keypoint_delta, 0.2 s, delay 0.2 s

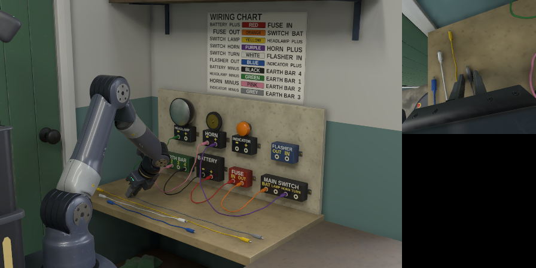R -254 633 1838, -49 77 41, 64 0 77, 22. Base. Camera 1432, 0 22 98, 100 0 0

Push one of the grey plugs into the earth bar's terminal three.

R497503501501501501501500501
